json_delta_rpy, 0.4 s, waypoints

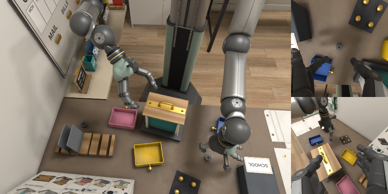R 547 -3 1103, 33 71 -63, 93 -37 7, 89, tips 0 -54 145, 23 53 147, 0 53 147, -23 53 146. L 581 308 900, -1 0 -100, 25 -97 -1, 56, tips 0 38 145, 23 -100 131, 0 -36 146, -23 -101 130. Base. Camera 850 146 1661, -46 -22 -86, -37 93 -3

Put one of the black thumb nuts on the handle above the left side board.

{"right": {"position": {"x": 5.3, "y": 0.6, "z": -2.4}, "rotation": {"roll": 0.0, "pitch": 0.2, "yaw": 0.0}, "thumb": {"thumb_x": 0.0, "thumb_y": -0.1, "thumb_z": -0.1}, "index": {"index_x": 0.0, "index_y": 0.3, "index_z": 0.0}, "middle": {"middle_x": 0.0, "middle_y": 0.3, "middle_z": 0.0}, "ring": {"ring_x": 0.0, "ring_y": 0.3, "ring_z": 0.0}}, "left": {"position": {"x": 4.6, "y": 0.2, "z": -2.5}, "rotation": {"roll": -0.1, "pitch": 0.1, "yaw": 0.0}, "thumb": {"thumb_x": 0.0, "thumb_y": -0.4, "thumb_z": 0.0}, "index": {"index_x": 0.0, "index_y": -2.9, "index_z": -2.9}, "middle": {"middle_x": 0.0, "middle_y": 0.2, "middle_z": 0.2}, "ring": {"ring_x": 0.0, "ring_y": -2.0, "ring_z": -1.2}}, "base": {"forward": 0.5, "left": 0.3, "turn_left": 0.0}}
